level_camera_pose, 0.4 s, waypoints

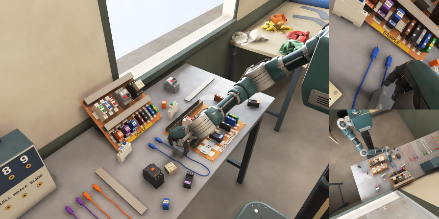R 35 845 724, 0 100 0, -72 0 70, 41, tips 15 8 124, 15 85 125, 6 43 74, -10 40 66, -22 39 59. Base. Camera 883, -2 65 76, 100 3 0
R509711431500600500428500570041t500500500i500500500m500500500r500500500l500500500 B500500500

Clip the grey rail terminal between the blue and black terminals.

R509711431500600500428500570032t500506500i500492500m500501500l500500499 B501500500
